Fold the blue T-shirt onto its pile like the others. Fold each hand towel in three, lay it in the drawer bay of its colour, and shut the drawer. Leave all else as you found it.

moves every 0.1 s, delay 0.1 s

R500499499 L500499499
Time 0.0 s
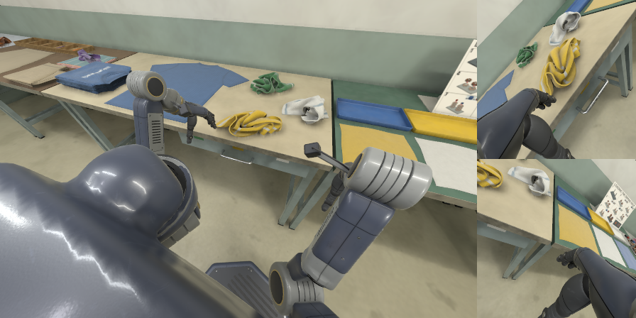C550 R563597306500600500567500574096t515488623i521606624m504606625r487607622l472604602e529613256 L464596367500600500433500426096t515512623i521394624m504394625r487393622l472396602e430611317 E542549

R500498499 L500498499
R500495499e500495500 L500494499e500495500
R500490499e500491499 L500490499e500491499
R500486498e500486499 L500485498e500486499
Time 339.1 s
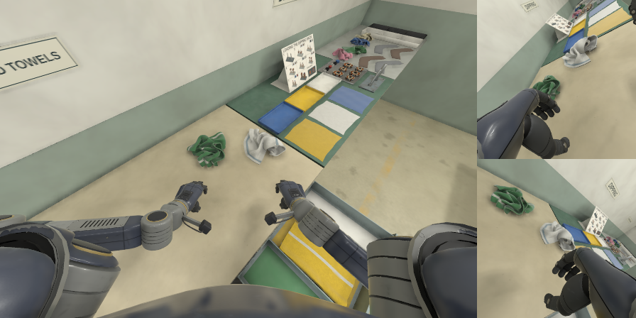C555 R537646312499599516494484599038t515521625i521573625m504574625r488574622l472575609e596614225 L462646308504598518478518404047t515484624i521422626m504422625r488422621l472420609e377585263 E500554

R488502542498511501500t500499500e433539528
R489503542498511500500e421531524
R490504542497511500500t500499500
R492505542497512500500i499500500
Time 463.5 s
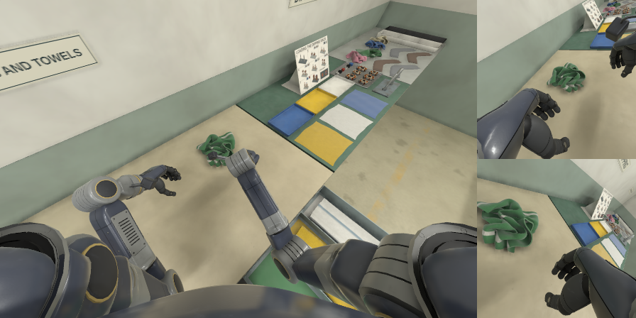C555 R502647345500600499528500596033t515523625i521571625m504571625r487572622l472574609e534630261 L439633317538593500499501400047t515484625i521422626m504422626r488422622l472420609e449633240 E500554

R471511527501506500500 L476501512500500487500
R472511527501506501500 L477500511500500487500
R472513526501506501500 L480500510500500487500
R473516526500506500500 L483500508500500487500
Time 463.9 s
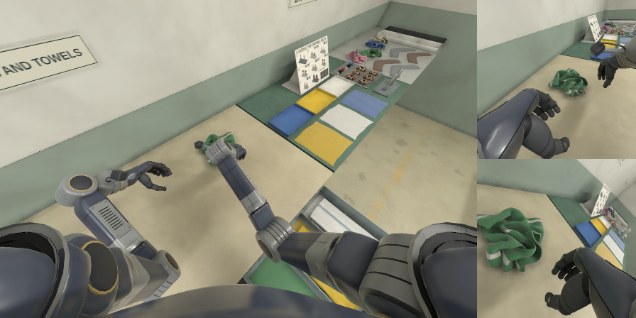C555 R489652357501600500538500592033t515523625i521571625m504571625r487572622l472574609e524623272 L429633322556583500499500400047t515484625i521422626m504422626r488422622l472420609e443633251 E500554

R477522525500506500500 L489501504500499487500
R482526522501506501500 L494501501500499487500
R489524515501505501500 L498500500500500490500
R495519508501503500500 L501500500500500493500
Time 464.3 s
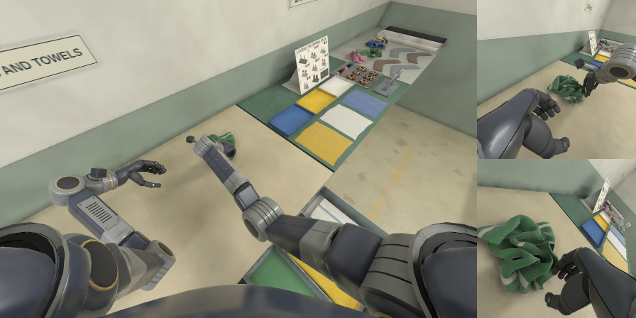C555 R478661368501600499547500588033t515523625i521571625m504571625r487572622l472574609e515613282 L424633325572569500500500400047t515484625i521422626m504422626r488422622l472420609e439633256 E500554

R499511503 L502500499
hold
R501500499
R501500498500500501500
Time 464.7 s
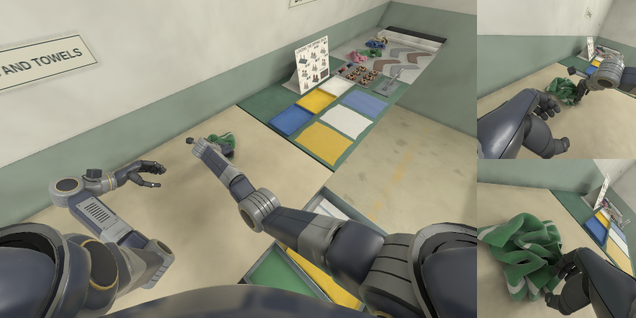C555 R477667371501600500549500587033t515523625i521571625m504571625r487572622l472574609e512609286 L423633325576565500500500400047t515484625i521422626m504422626r488422622l472420609e438632257 E500554

hold
R501499499 L501499499
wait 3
R502499499 L502499499
hold
hold
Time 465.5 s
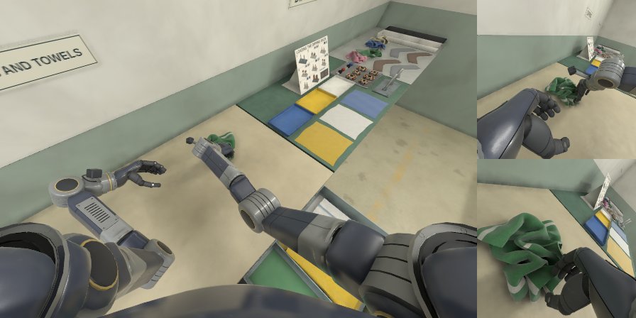C555 R477667371500600500549500587033t515523625i521571625m504571625r487572622l472574609e513609286 L424633325576565500500500400047t515484625i521422626m504422626r488422622l472420609e438632257 E500554

L501499499
hold
R502499498500503500500
R503499497500508500500
R504498496501510500500
R504498496501511500500
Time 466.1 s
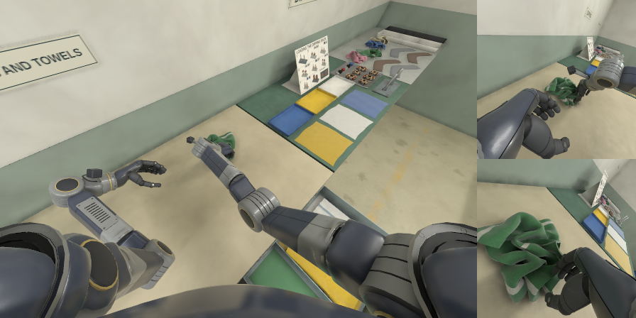C555 R477667371500600500554500584033t515523625i521571625m504571625r487572622l472574609e512608286 L424633325576565500500500400047t515484625i521422626m504422626r488422622l472420609e438632257 E500554

R503499497500509500500
hold
hold
hold
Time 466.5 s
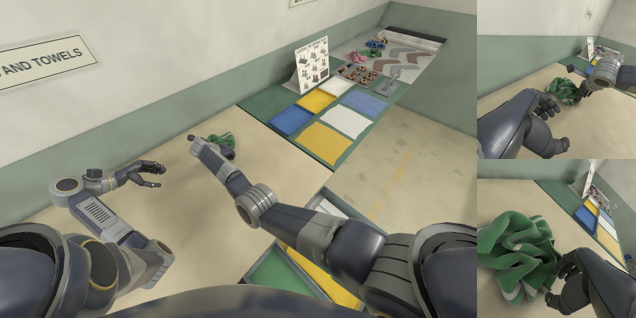C555 R478667370500600500564500577033t515523625i521571625m504571625r487572622l472574609e510605288 L424633325576565500500500400047t515484625i521422626m504422626r488422622l472420609e438632257 E500554

R501501499 L501501499
R501508499e498506500 L501508499e499509500
R501515499e498515500 L501515499e499517500
R501517499e499518501 L501516499e499519501
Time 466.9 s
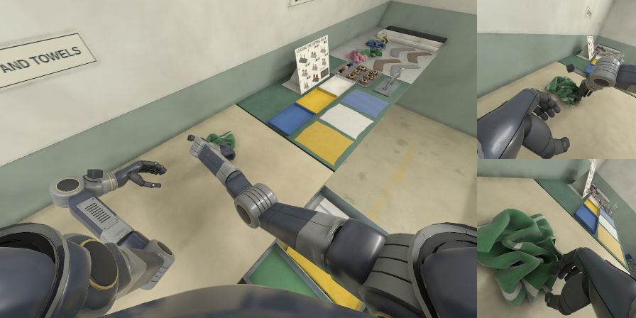C555 R478667370500600500564500577033t515523625i521571625m504571625r487572622l472574609e510604288 L424633325576565500500500400047t515484625i521422626m504422626r488422622l472420609e438631257 E500554

R501512499e500513501 L501512499e499514502
Re500506501 L501506499e499507501
R502502498i500502501
L501499499
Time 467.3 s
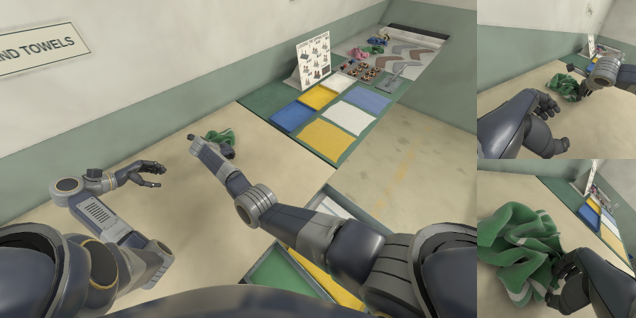C555 R478666370500600501564499577033t515523625i521570625m504571625r487572622l472574609e510605287 L424633325576565500500500400047t515484625i521422626m504422626r488422622l472420609e438632257 E500554

hold
hold
R502499498i500503501
R502495497
R502491497499502500500
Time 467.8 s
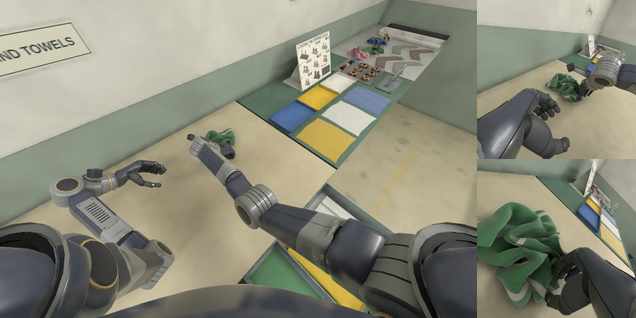C555 R478665370500600501564499577033t515523625i521571626m504571625r487572622l472574609e510606287 L424633325576565500500500400047t515484625i521422626m504422626r488422622l472420609e438632257 E500554

R503487498500503500500
R504485497500505501500
R505486494499506501500i500499499
R505489494499506500500
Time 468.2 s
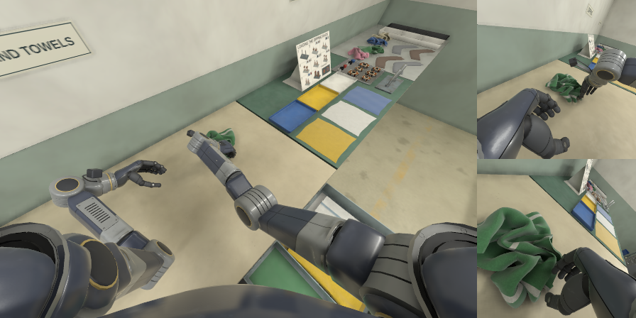C555 R479660369500600500568500573034t515523625i521572626m504571625r487572622l472574609e510606287 L424633325576565500500500400047t515484625i521422626m504422626r488422622l472420609e438632256 E500554

R505493495500504500500
R503496498500502500500
R502499498
hold
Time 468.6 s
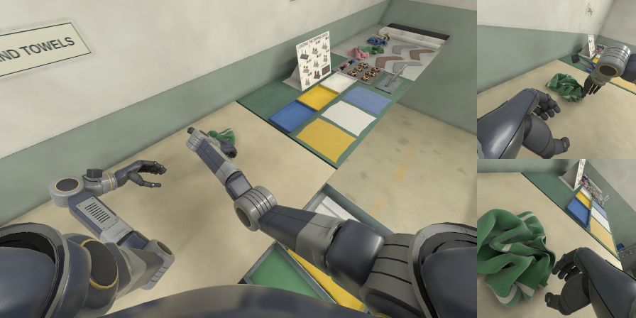C555 R480658368500600499572501570034t515522625i521571625m504571625r487572622l472574609e510606286 L424633325576565500500500400047t515484625i521422626m504422626r488422622l472420609e438633256 E500554

hold
R501500499
R501504499e499504501 L501504499e499505501
R501511499e499511501 L501511499e499512501
R501515499e499515501 L501515499e499516501
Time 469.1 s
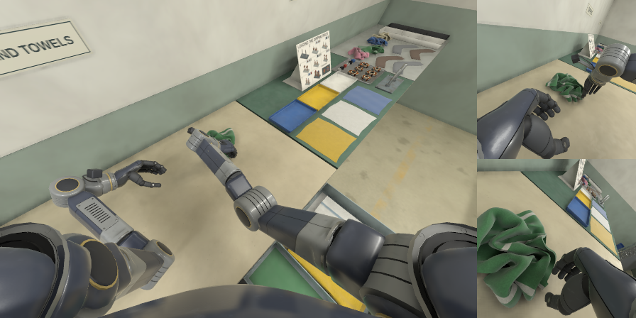C555 R480658368500600499572501570034t515522625i521571625m504571625r487572622l472574609e509605286 L424633325576565500500500400047t515484625i521422626m504422626r488422622l472420609e438632257 E500554

R501512500e499513501 L501513499e499514501
R501505499e500506501 L501506499
Re500501501
hold
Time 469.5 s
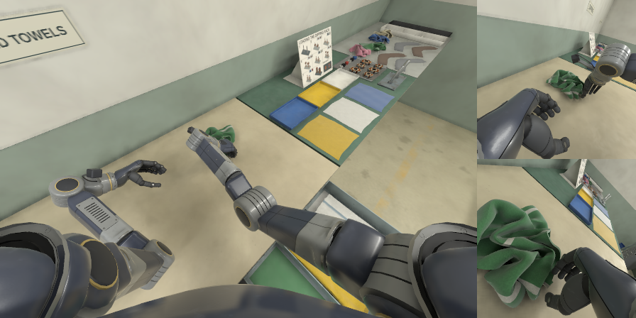C555 R480657367500600499572501570034t515522625i521571625m504571625r487572622l472574609e510606286 L424633325576565500500500400047t515484625i521422626m504422626r488422622l472420609e438633256 E500554

R501500499
hold
hold
R500499500
R499499501
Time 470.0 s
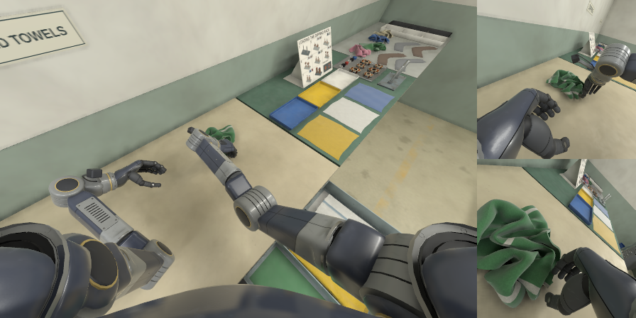C555 R480658368500600499572501570034t515522625i521571625m504571625r487572622l472574609e509606286 L424633325576565500500500400047t515484625i521422626m504422626r488422622l472420609e438632256 E500554

R499499502501500500500
R498499503
R497500503
R497501503
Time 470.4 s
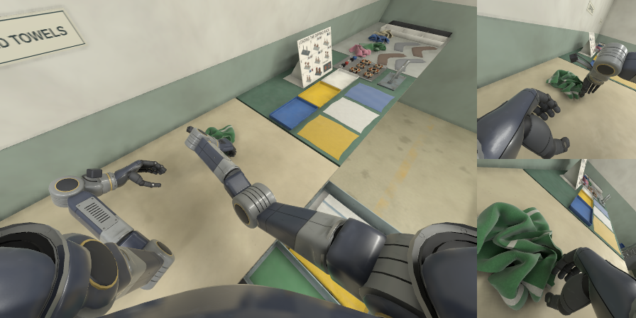C555 R479658369500600500572500570034t515522625i521571625m504571625r487572622l472574609e509604288 L424633325576565500500500400047t515484625i521422626m504422626r488422622l472420609e438632256 E500554

R498502502
R500502500
hold
R501500499
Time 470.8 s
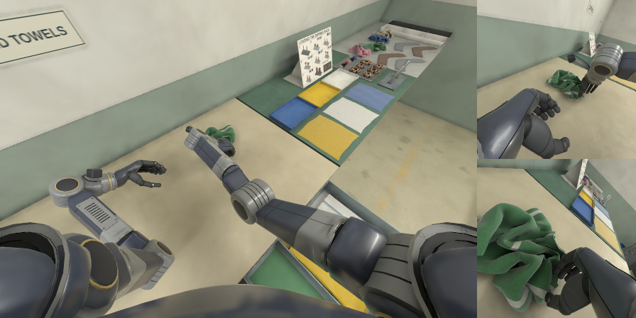C555 R478659370500600500572500570034t515522625i521571625m504571625r487572622l472574609e508601289 L424633325576565500500500400047t515484625i521422626m504422626r488422622l472420609e438632256 E500554

hold
hold
R501501498
R502503498
R502504498
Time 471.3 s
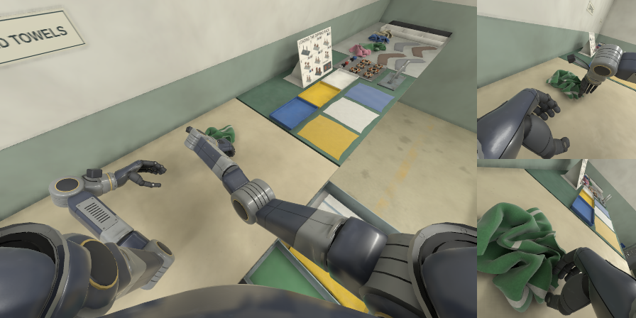C555 R478659370500600500572500570034t515522625i521571625m504571625r487572622l472574609e508602289 L424633325576565500500500400047t515484625i521422626m504422626r488422622l472420609e438632256 E500554

R502504498
R502502498
hold
hold
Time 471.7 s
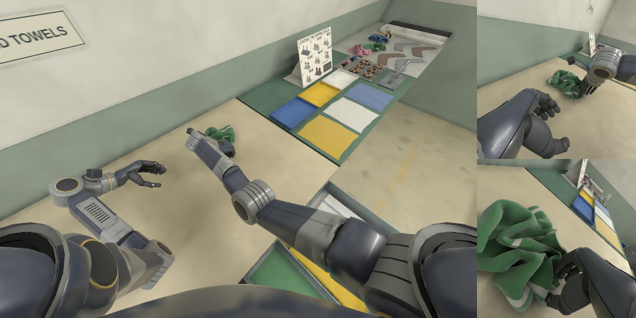C555 R478661370500600500572500570034t515522625i521571625m504571625r487572622l472574609e508602289 L424633325576565500500500400047t515484625i521422626m504422626r488422622l472420609e438632256 E500554

hold
R502501499i500500501
hold
R501501498
R501502498
hold
R501502499500500500500
Ri499501500
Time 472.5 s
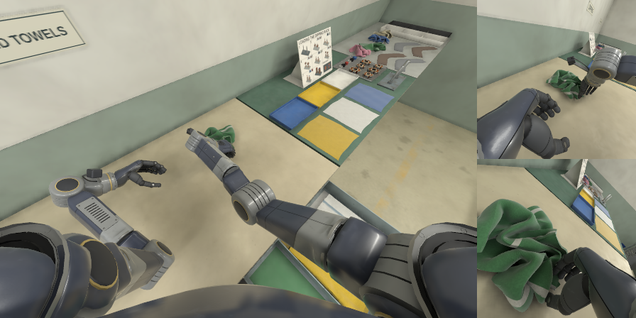C555 R478661370500600500572500570033t515522625i521570626m504571625r487572622l472574609e508602289 L424633325576565500500500400047t515484625i521422626m504422626r488422622l472420609e438632257 E500554

hold
hold
R502502498t500506500i500494500m500496500r500494500l500495500
R503502499
Rt500505500i501494500m500496501r500494500l500495500
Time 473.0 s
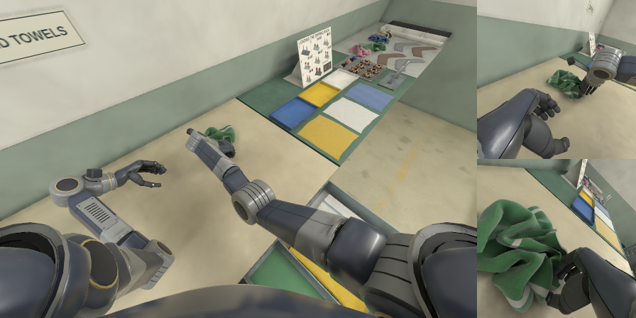C555 R478661370500600501572499570028t515525625i521568626m504569625r487568622l472571609e508602289 L424633325576565500500500400047t515484625i521422626m504422626r488422622l472420609e438632257 E500554

R502502499t500504500m500496501r500496500l500495500
Rt501503499i500497499m501500500r500495500l500494500
Rt501510497i500493498m500498498r500495500l501494500
Rt502516495i499490497m500496498r500496500l501496500
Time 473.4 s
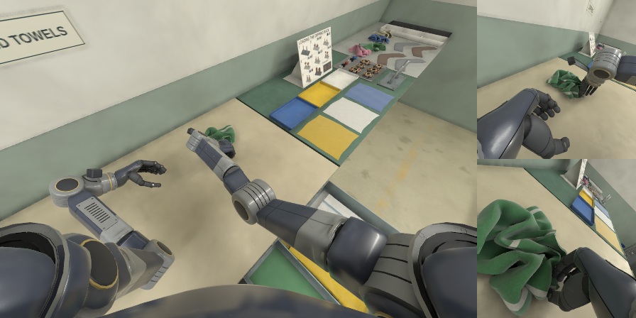C555 R479661371500600501572499569019t515530624i521563625m504565625r487562622l472564609e508602289 L424633325576565500500500400047t515484625i521422626m504422626r488422622l472420609e438632257 E500554

Rt501517495i499490498m500495499
Rt501512496l500499500
Rr500499500l500499500
Rt500506498i500495498r500498500l500498500
Rt500502500i500496499
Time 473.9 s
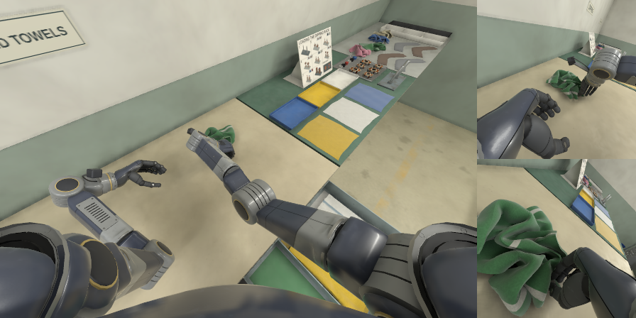C555 R479661371500600501572499569006t516540622i520559625m504562625r487558622l473560609e508602289 L424633325576565500500500400047t515484625i521422626m504422626r488422622l472420609e438632257 E500554

Rt500506498i500494498m500497499
R502502499t501511497i500492498m500496499r500499500l500499500
Rt501512496
R502502500i500492498m500496499r500499500l500499500
Rt501512495i500491497r500498500l500498500
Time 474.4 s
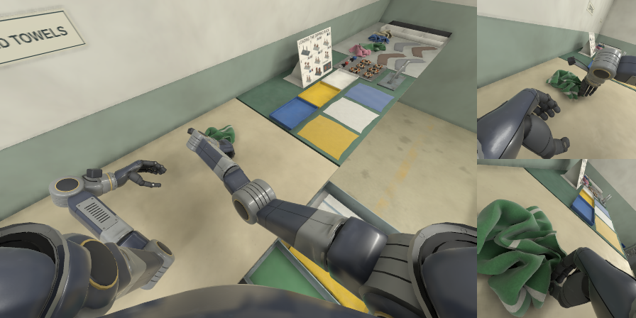C555 R479661371500600501572499570005t516540623i521558625m504561624r487557622l473558609e508602290 L424633325576565500500500400047t515484625i521422626m504422626r488422622l472420609e438633257 E500554

Rm500496499
R502502499
hold
Rt500513495
hold
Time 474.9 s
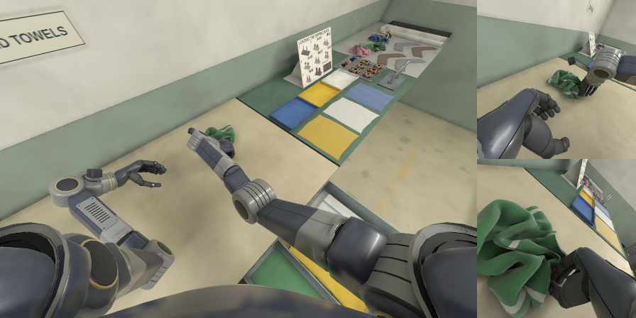C555 R479661371500600501572499570004t517539623i521557625m504559624r487555622l473557609e509602290 L424633325576565500500500400047t515484625i521422626m504422626r488422622l472420609e438633257 E500554

Ri499491497
Rm501497499
hold
R502498498r500499500
R503494497
R504490496499499500500l500499500
R505484494499498500500
R506479492500497500500m500497499
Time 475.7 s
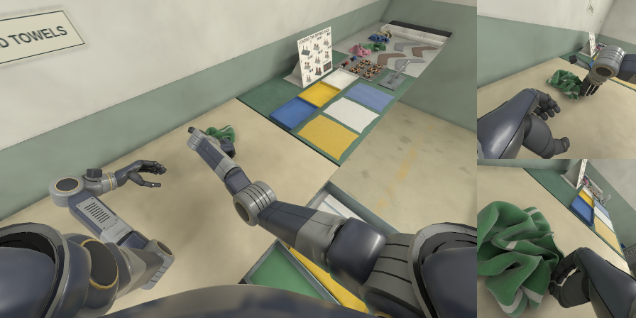C555 R480659370500600500571500570003t517540622i521558625m504559625r487554622l472556609e509604288 L424633325576565500500500400047t515484625i521422626m504422626r488422622l472420609e438632256 E500554

R508478491500495500500
R510479491500494500500t500512496m500498499
R511480491500494500500
R511482490500494500500i500490497
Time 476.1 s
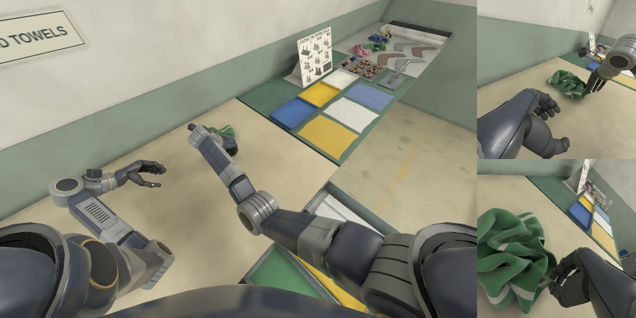C555 R483650367500600500566500575001t517541622i521558625m504557624r487554622l472556609e512610284 L424633325576565500500500400047t515484625i521422626m504422626r488422622l472420609e438632257 E500554

R512483489500494500500m500498499r500499500l500499500
R512485490500495500500t500512495i499489496
R511489492500496500500m500497499
R507493495i499489496
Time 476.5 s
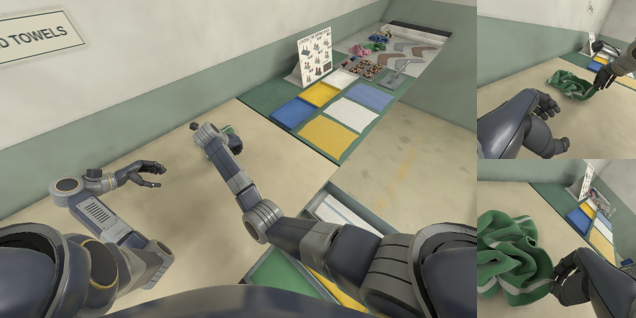C555 R488642363500600500560500580000t516542622i522558626m504557624r487553622l472555609e516615280 L424633325576565500500500400047t515484625i521422626m504422626r488422622l472420609e438632257 E500554

hold
Rm500498500
R501500499
Rr500499500
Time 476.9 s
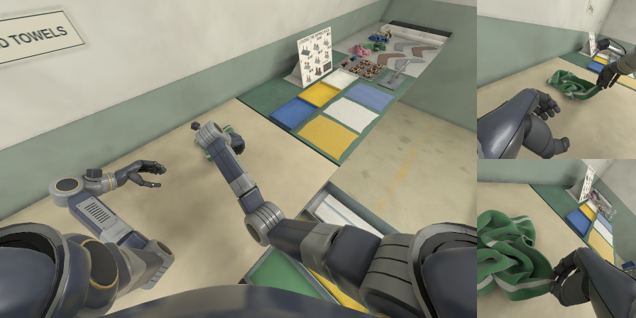C555 R490641362500600500558500581000t516542622i521558626m504556624r487553622l472555609e517616279 L424633325576565500500500400047t515484625i521422626m504422626r488422622l472420609e438632256 E500554

Rt501513495l500499500 L501499499
Ri499488496
R504498497500499500500
R510497492500498500500m500497499
R517497487500497500500
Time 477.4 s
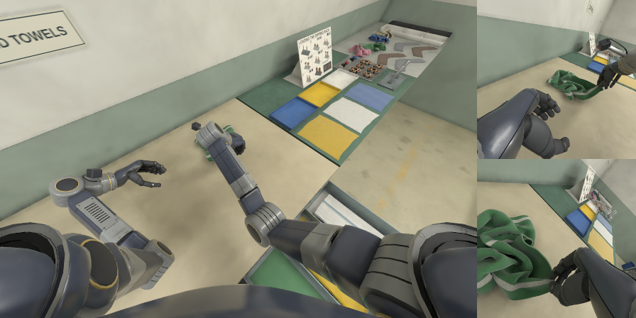C555 R491640361500600500557500582000t516542623i522557626m504556624r487552622l472554609e517617278 L424633325576565500500500400047t515484625i521422626m504422626r488422622l472420609e438632256 E500554

R523496483500496500500
R527495480500495500500r500499500
R527495479500494500500
R527495479500494500500
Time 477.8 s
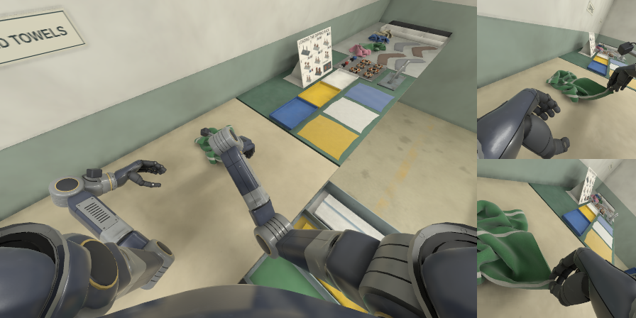C555 R501639353500600500551500586000t516542623i522557626m504556624r487551622l472554609e524623273 L424633325576565500500500400047t515484625i521422626m504422626r488422622l472420609e438632257 E500554

R528495479500495500500
R525496481500496500500
R519496486500496500500
R512497491
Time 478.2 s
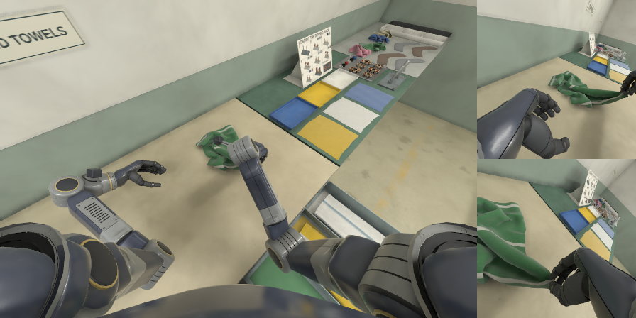C555 R511637345500600501545500589000t517542623i522557626m504556624r487551622l472554609e532629265 L424633325576565500500500400047t515484625i521422626m504422626r488422622l472420609e438632257 E500554

hold
R501500498
hold
hold
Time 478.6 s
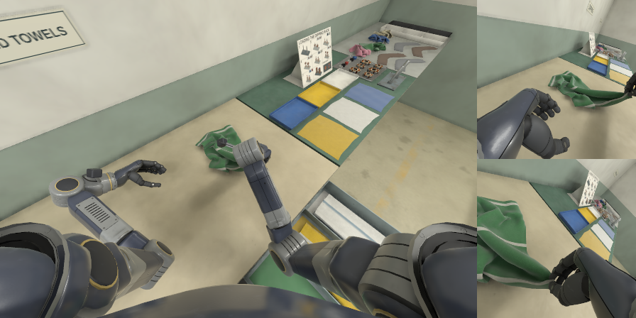C555 R513636344500600500544500590000t517542623i522557626m504556624r487551622l472554609e534630263 L424633325576565500500500400047t515484625i521422626m504422626r488422622l472420609e438632257 E500554

R501499499
R501499499500499500500
R501498498500497500500
R502497495500494500500
R502496493500490500500
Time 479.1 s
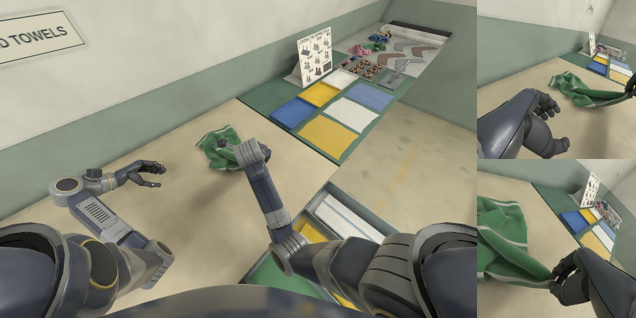C555 R514636343500600500541500591000t517542623i522557626m504556624r487551622l472554609e534630263 L424633325576565500500500400047t515484625i521422626m504422626r488422622l472420609e438632257 E500554

R503496491500487500500
R503496491500486500500
R503496491500486501500
R503496490500486501500
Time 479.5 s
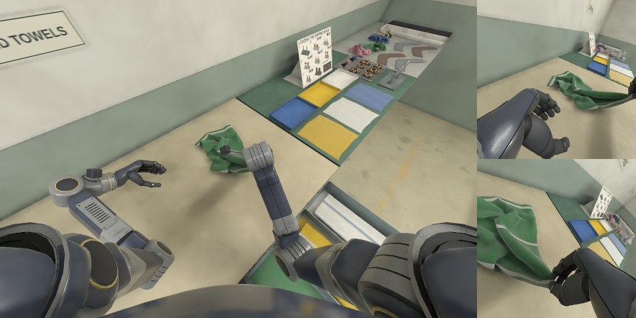C555 R514634340500600500522500598000t517542623i522557626m504556624r487551622l472554609e537631260 L424633325576565500500500400047t515484625i521422626m504422626r488422622l472420609e438632257 E500554

R503495490500486500500
R503495490500486500500
R503496489500486500500
R503496490500486500500
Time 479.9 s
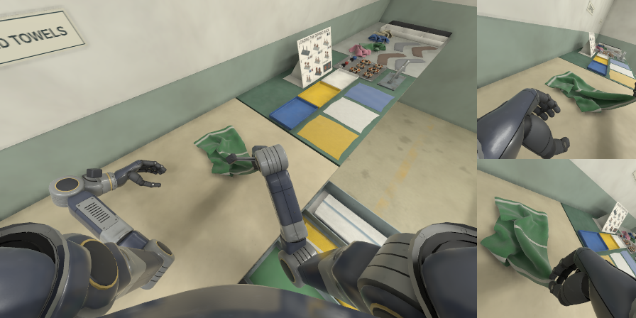C555 R515633336500600500500500600000t517542623i522558626m504556624r487551622l472554609e540632257 L424633325576565500500500400047t515484625i521422626m504422626r488422622l472420609e438632257 E500554

R503495491500486500500
R503496492500489500500
R503497494500492500500
hold
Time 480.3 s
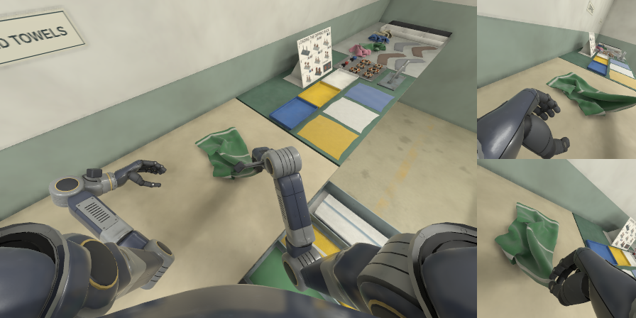C555 R516631332500600500482500598000t517542623i522558626m504555624r487551622l472554609e543633255 L424633325576565500500500400047t515484625i521422626m504422626r488422622l472420609e438632257 E500554

R501499499500499501500
hold
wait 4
R500500498
hold
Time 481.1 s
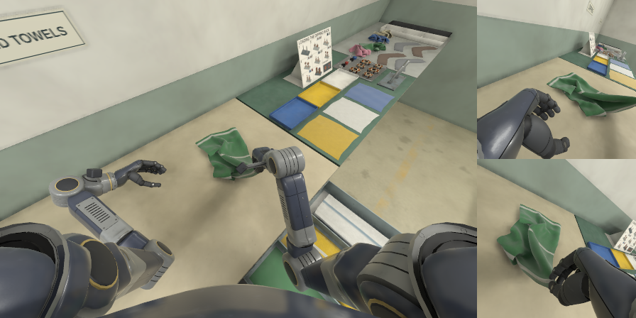C555 R516631332500600500479500598000t517542623i522558626m504555624r487551622l472554609e543633255 L424633325576565500500500400047t515484625i521422626m504422626r488422622l472420609e438632257 E500554

R501500499
hold
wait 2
R500498499 L501498499
R500495499e498495500 L501495499e500495501
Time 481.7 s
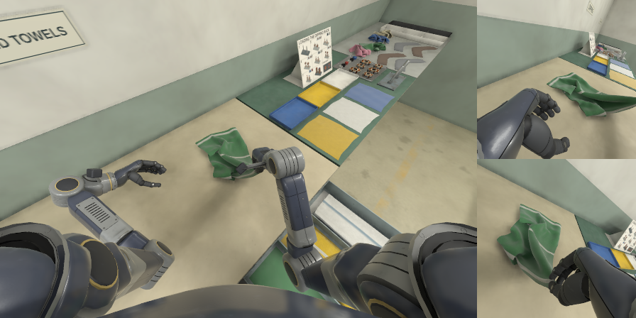C555 R516631332500600500479500598000t517542623i522558626m504555624r487551622l472554609e543633254 L424633325576565500500500400047t515484625i521422626m504422626r488422622l472420609e438632257 E500554

R501490499e498490499 L500490499e500490500
R501485499e500485500 L500485499e499485500
R501481499e500482501 L501480499e499482500
R501477499e498480503 L501476499e499480501
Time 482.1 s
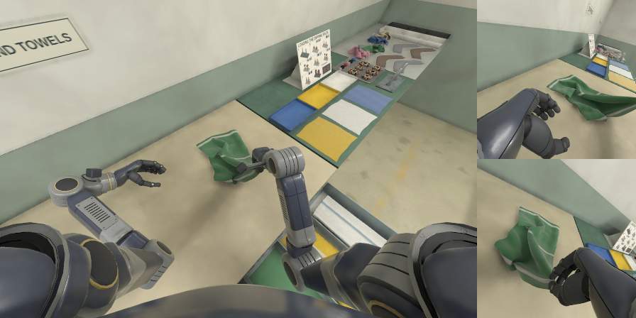C555 R516631332500600500479500598000t517542623i522558626m504555624r487551622l472554609e543634254 L423632325576565500500500400047t515484625i521422626m504422626r488422622l472420609e438633257 E500554

R501474499e497479505 L501474499e499480502
R500477499e498479503 L501477499e499480502
R500480499e500480500 L501480499e500480501
R501481499e500480500 L501481499e500480500
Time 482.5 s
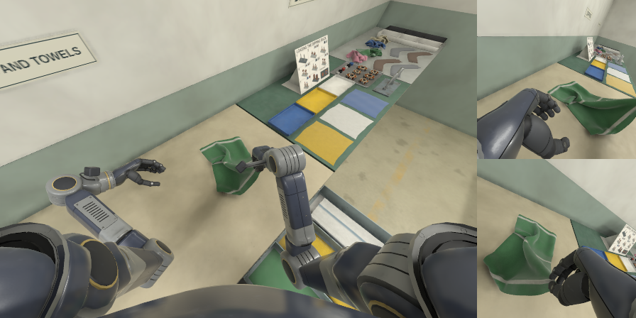C555 R516629332500600500479500598000t517542623i522558626m504555624r487551622l472554609e542634256 L424631325576565500500500400047t515484625i521422626m504422626r488422622l472420609e437633257 E500554

R501479499e499480501 L501480499e500480500
R501480499e500480500 L501480499e500480500
R501480499e500480500 L500479499e500480500
R501481498e500480500 L500480499e500480500
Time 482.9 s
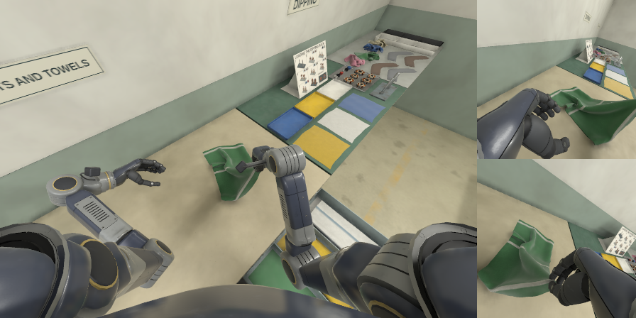C555 R516629332500600500479500598000t517542623i522558626m504555624r487551622l472554609e542634256 L424631325576565500500500400047t515484625i521422626m504422626r488422622l472420609e437633257 E500554

R501479498e500480501 L501480499e500480500
R501480499e500480501 L501480499e500480500
R501480499e499480501 L501479498e500480500
R501481499e500480500 L501480498e500480500
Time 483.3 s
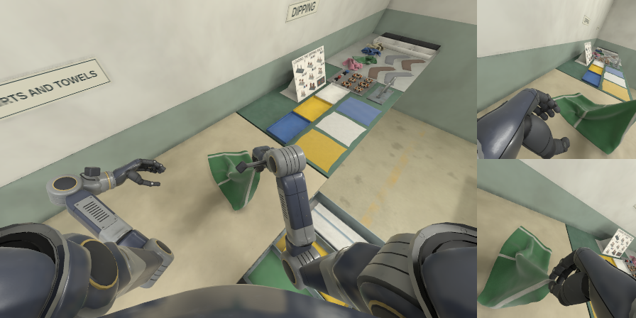C555 R516629332500600500479500598000t517542623i522558626m504555624r487551622l472554609e542634256 L423631325576565500500500400047t515484625i521422626m504422626r488422622l472420609e437633257 E500554

R500479499e499480502 L501479499e500480501
R500480499e500480501 L501480499e500480501
R501480499e500480501 L501480499e500480500
R501481499e500480500 L501481499e500480500
